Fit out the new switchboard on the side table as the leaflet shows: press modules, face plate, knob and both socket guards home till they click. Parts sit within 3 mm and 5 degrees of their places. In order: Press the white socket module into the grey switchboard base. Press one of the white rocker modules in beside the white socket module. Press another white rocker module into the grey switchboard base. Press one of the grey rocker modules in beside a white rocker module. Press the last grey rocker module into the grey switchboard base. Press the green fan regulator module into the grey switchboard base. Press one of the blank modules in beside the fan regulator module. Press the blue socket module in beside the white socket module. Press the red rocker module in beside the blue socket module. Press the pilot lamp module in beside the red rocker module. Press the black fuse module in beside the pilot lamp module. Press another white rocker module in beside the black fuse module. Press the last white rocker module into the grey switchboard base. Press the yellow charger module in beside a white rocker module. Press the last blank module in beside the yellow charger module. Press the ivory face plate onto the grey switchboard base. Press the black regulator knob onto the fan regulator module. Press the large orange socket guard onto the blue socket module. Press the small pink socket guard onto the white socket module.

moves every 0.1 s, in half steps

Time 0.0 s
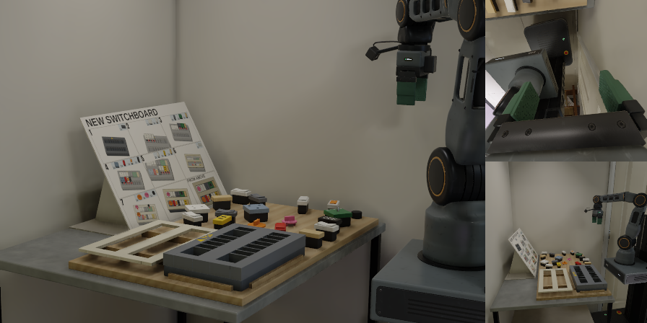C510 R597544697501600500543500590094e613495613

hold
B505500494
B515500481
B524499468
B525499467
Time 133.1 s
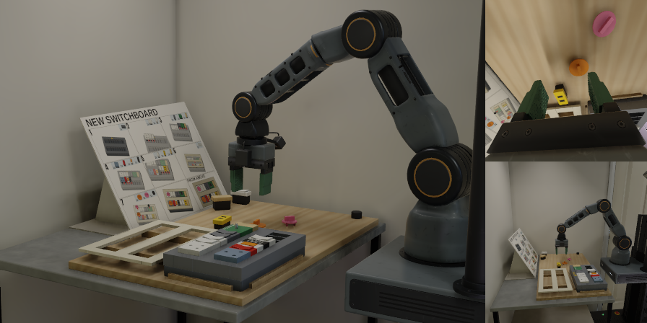C510 R509598704500600499587500450063e567506662

R488502622
R488502624
R488500624
R488500624
R488502618502498500500
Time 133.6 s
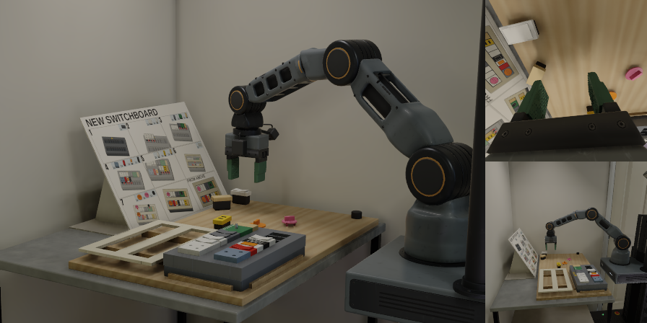C510 R506598741500600499587499450063e560523681

R488508606
R490514586
R493524561
R496530537
R496524515
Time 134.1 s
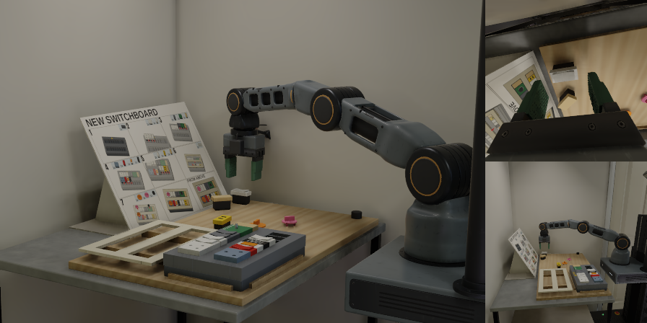C510 R505603762501600500587499451063e555549694

R496516504
hold
hold
hold
R500508500
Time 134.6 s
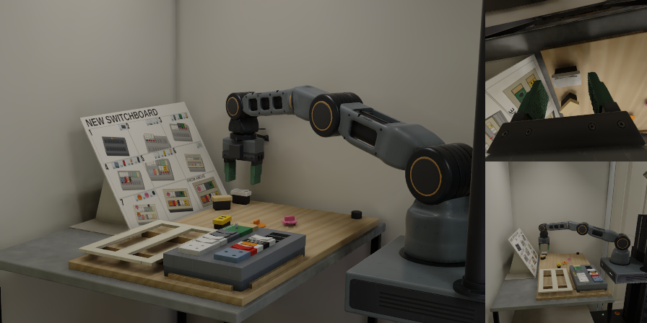C510 R504605762501600500587500451063e555551695

R502518500
R502526500
R500526500
R500526500
R500518500
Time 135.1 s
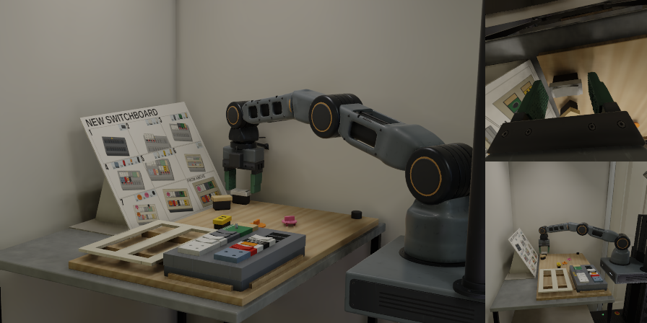C510 R505611762501600500587499451063e555551695

R500508500
hold
R500500500
R500500500
R500500500500500500460
R500500500500500500460
R500500500500500500460
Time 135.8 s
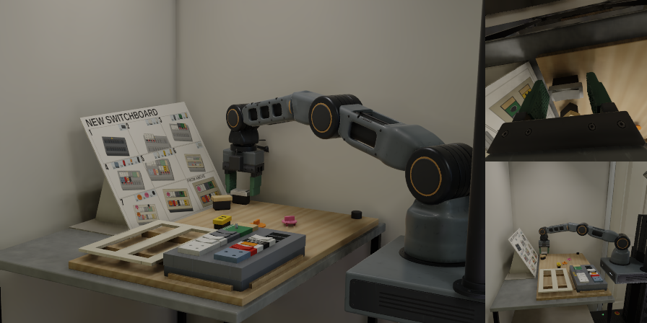C510 R505612762501600500587500451055e555552695

R500500500500500500460
R500500500500500500460
R500500500500500500490
R500498500500500500490
R500490500500500500490
R500478500
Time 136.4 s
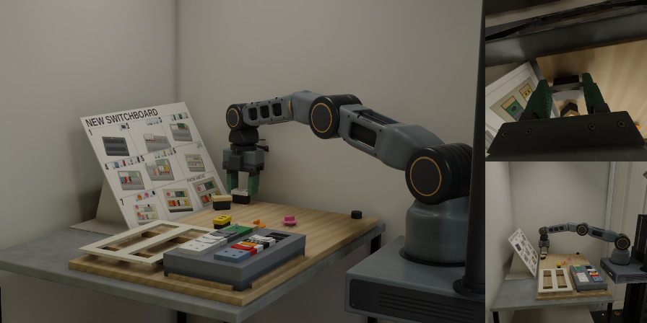C510 R505612762501600500587500451048e555552695

R500456498
R501438494
R504434479
R505440461
R507458437
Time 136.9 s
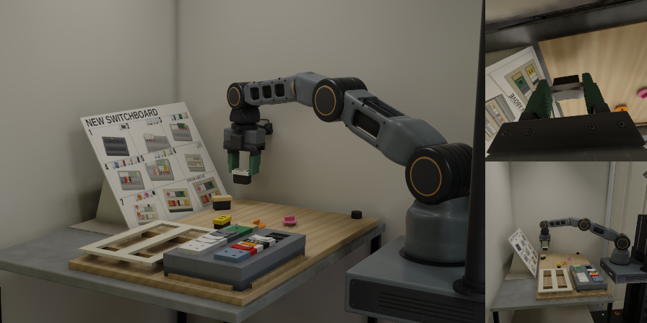C510 R505597758500600500587500451048e557539691

R510478414
R514492394
R514498382498502500500
R514500378
R516500377
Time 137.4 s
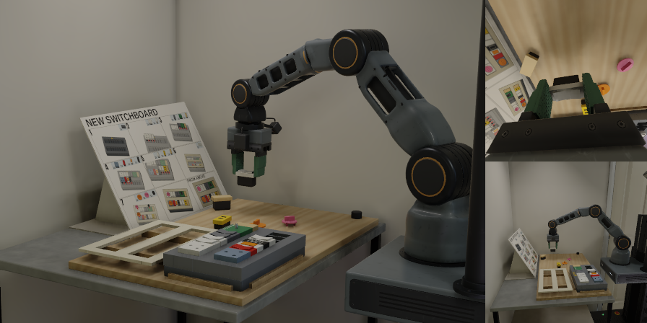C510 R508594729500600501587501450048e564513672

R516500377
R516500377
R514502378
R514502378
R514502378
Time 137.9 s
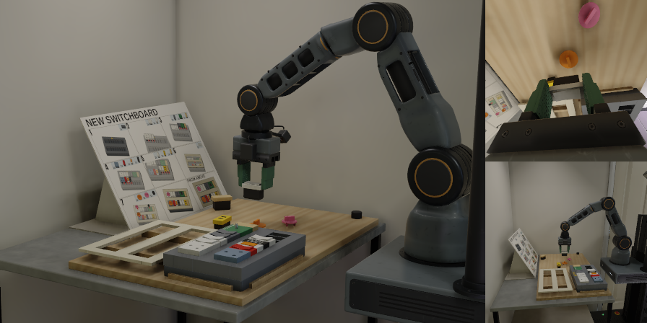C510 R512594695500600501587501451048e573501654

R514500380
R514500378
R514500378
R514500378
R514500380
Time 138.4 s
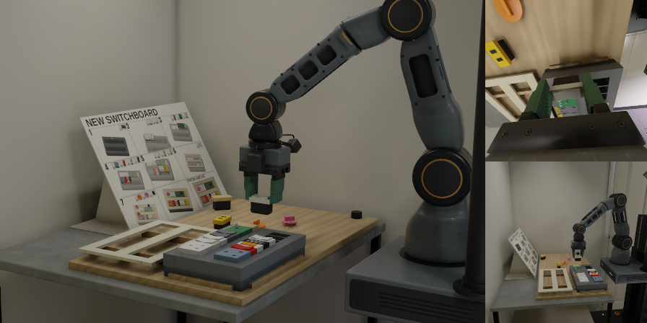C510 R515594661500600501587501451048e583495640

R511502388
R509502404
R507506427
R506512449
R501514474
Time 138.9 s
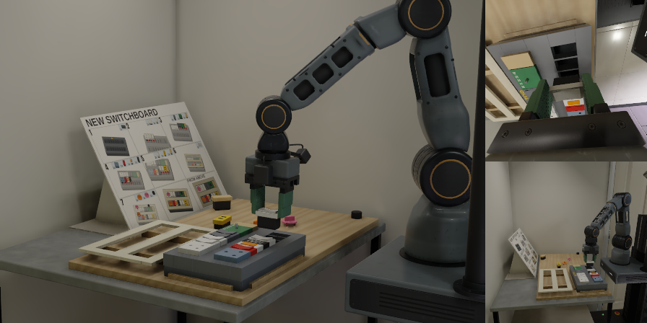C510 R518595638500600501587501451048e586494635

R499510492
hold
hold
R498500500
hold
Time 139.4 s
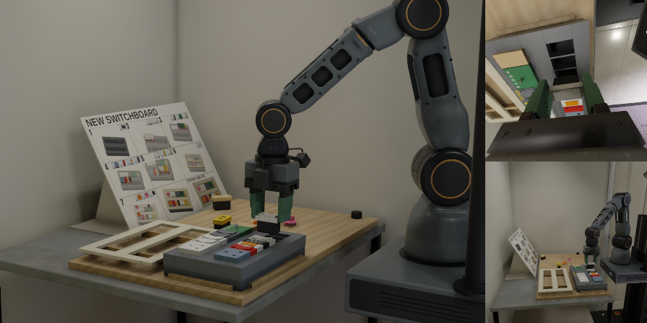C510 R518596637500600500587500451048e585495635

R500500500
hold
R500504500
R500508502500502500500
R500512502
R500516502
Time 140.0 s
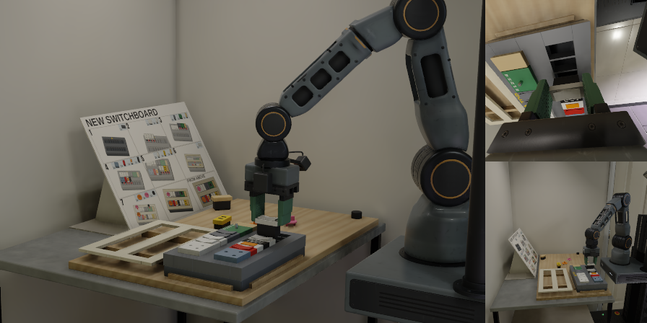C510 R518599637500600500586500450048e584495635

R500518500
R500516500
R498516500
R500518500
R500520502
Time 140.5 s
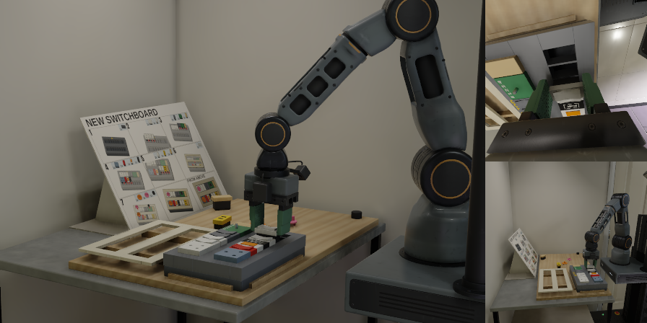C510 R518603637500600500587500450048e581496635

R500518502
R500516502
R502512500
R502514500
R502516502
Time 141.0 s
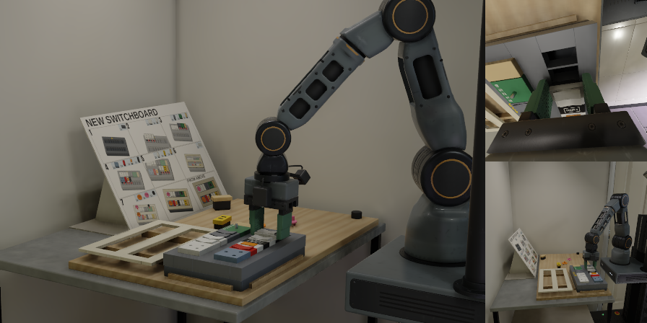C510 R518605637499600500587501450048e579496635

R502518502
R502518502
R502518502
R502518502
R502524502
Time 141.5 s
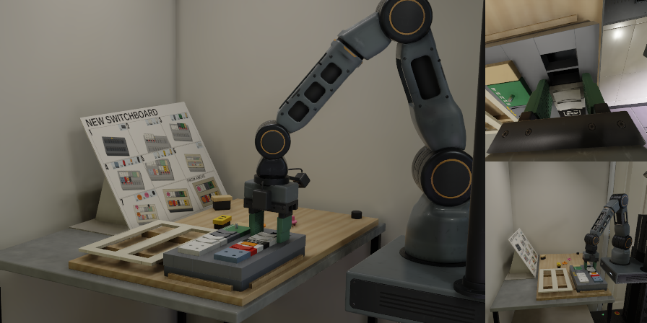C510 R518607637499600500587501450048e578497635

R502528502
R502528502
hold
R502520502
R502506502
R502500502
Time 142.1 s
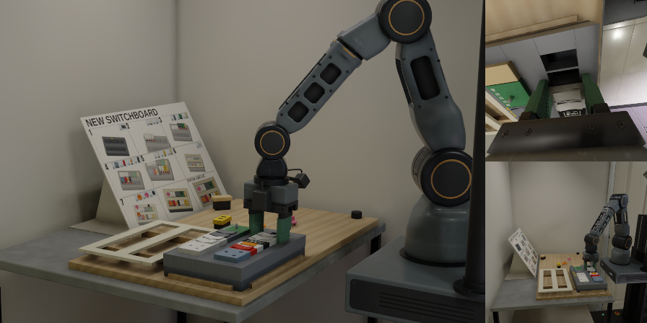C510 R518607637500600500586500450048e578497635

R502496502
hold
hold
hold
R500500500
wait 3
R500500500500500500515
hold
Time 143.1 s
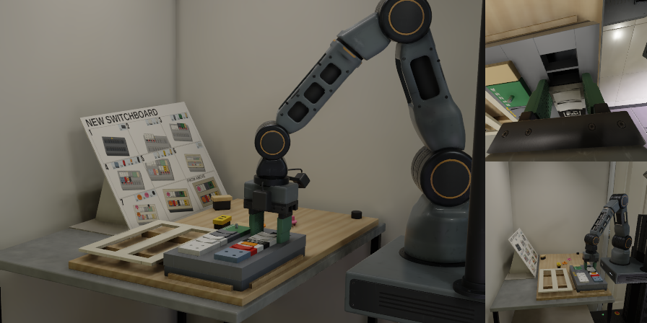C510 R518607637500600500586500450048e578497635

hold
hold
hold
hold
R500496500
R502488500
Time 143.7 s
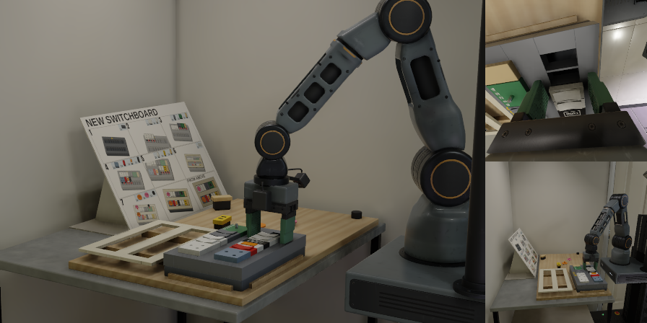C510 R518607637500600500586500450063e578497635

R500478502500498500500
R499468506500494500500
R494466515500486500500
R485474528500472500500
R475488547500458500500
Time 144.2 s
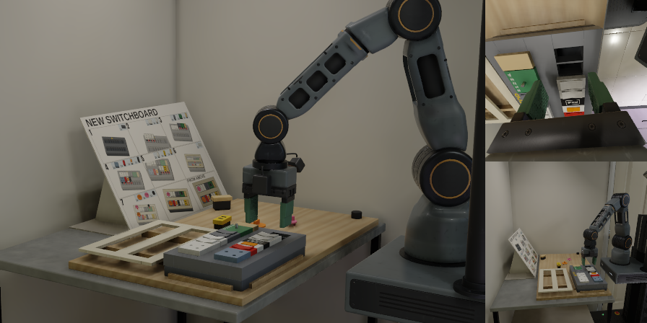C510 R516599640500600500592500461063e582495636

R465496565502442500500
R461500577502430500500
R456500584500424500500
R454500586500424500500
R456500588502424500500
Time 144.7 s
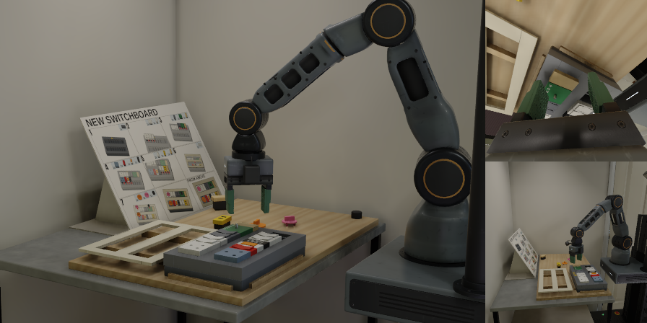C510 R505599662500600499597500524063e572499643

R456500588502424502500
R456500588502424502500
R458502584502426500500
R462506571500434500500
R468512556500444502500
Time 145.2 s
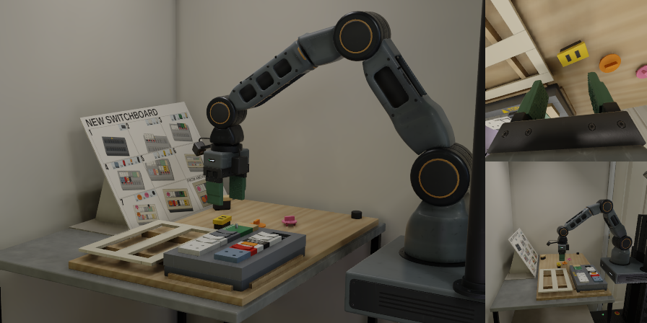C510 R494599685500600499559500581063e561507653

R479522541502460502500
R489528523502476500500
R495522511
R498512502
hold
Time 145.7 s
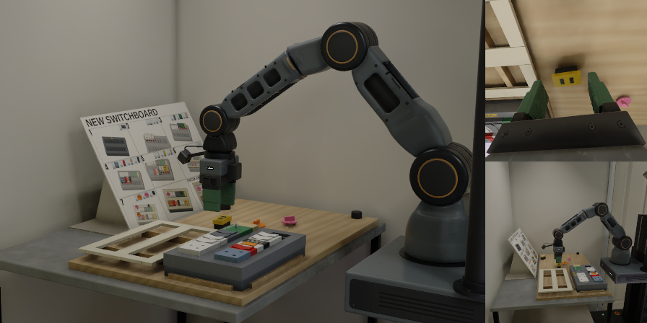C510 R491605691500600500541500591063e556512657

R500502498500500500500
hold
R500500500
R500504500
R500512502
R500520502500502500500
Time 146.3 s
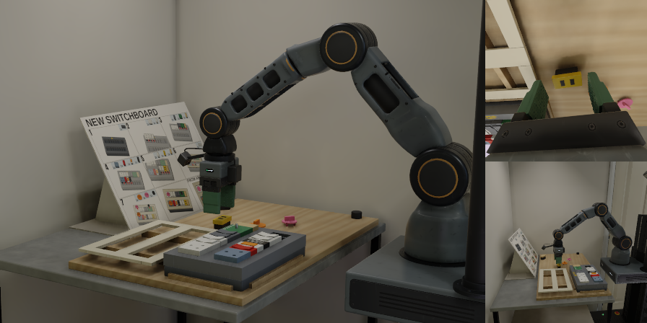C510 R491606691500600500541500591063e556512658

R500524500
R500526500
R500524500
R500516500
hold
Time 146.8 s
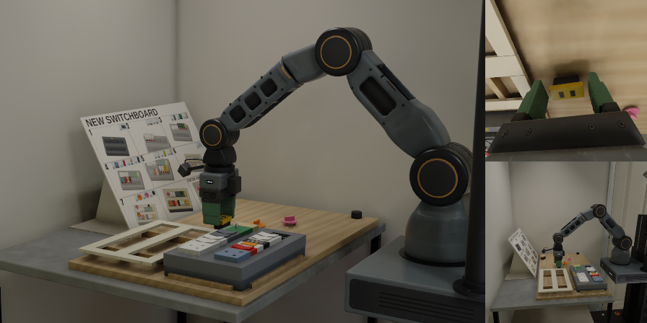C510 R491612691500600500542500591063e553514659

hold
R500500500500500500460
R500500500500500500460
R500500500500500500460
hold
R500500500500500500460
R500500500500500500460
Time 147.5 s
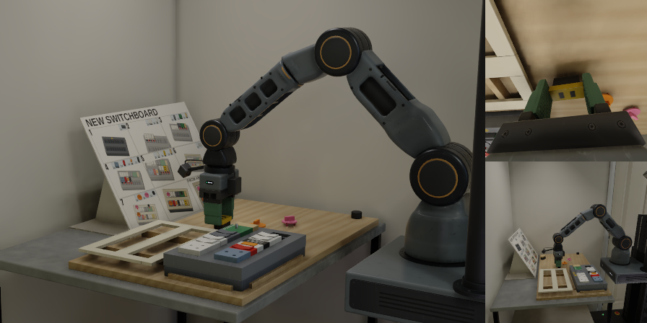C510 R491612691500600500542500591048e553514659

R500500500500500500490
R500492500500500500490
R500480500500500500490
R500460500
R502442500500502500500
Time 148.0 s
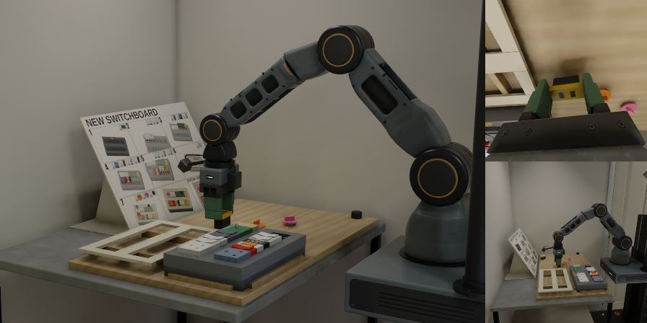C510 R491609691500600500542500591048e555513658

R509436489500512500500
R515438476500524500500
R525454459500540500500
R536476445498558500500
R542490433498570500500
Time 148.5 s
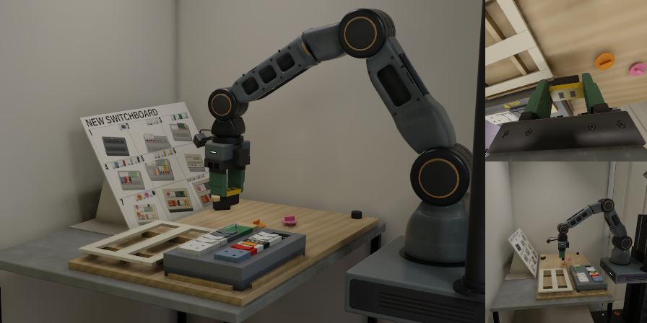C510 R496594682499600500567500574048e565504651

R549496422498576498500
R553500417500576498500
R553500417500578498500
R551500419498578500500
R551500419498578500500
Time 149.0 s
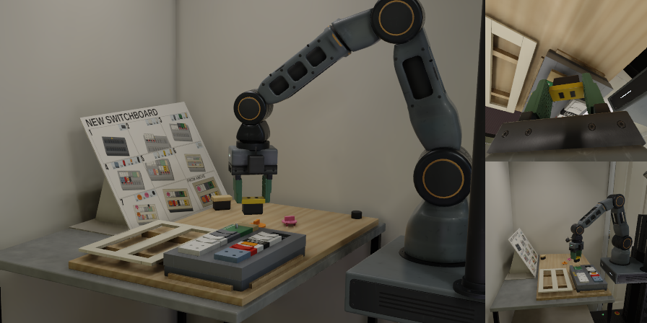C510 R510594660500600501600500509048e579497641

R549502424498574498500
R542502433498568498500
R532506448498556500500
R524510465500540500500
R512512480500522500500
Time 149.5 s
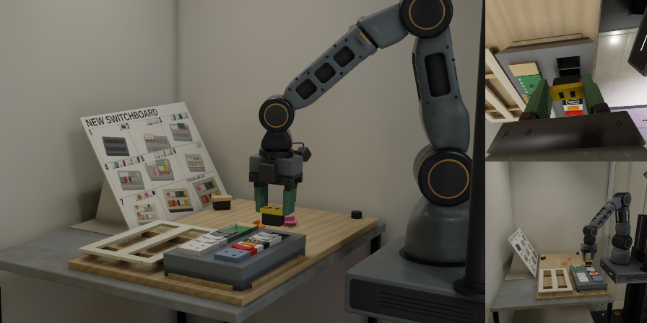C510 R521595643500600501588500453048e588494636

R503510492
hold
R500502500
hold
hold
R498504500500502500500
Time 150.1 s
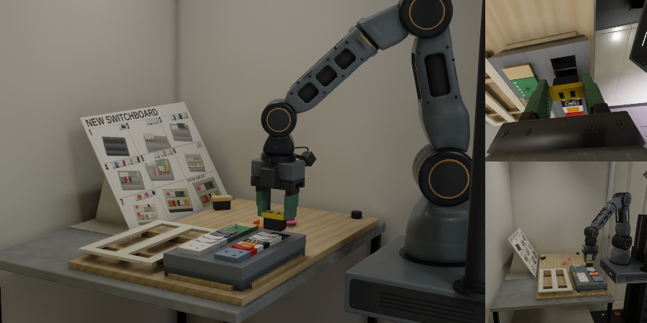C510 R521597642500600500587500451048e588494636

R498510500
R498516502
R500516502
R500516500
R498516500
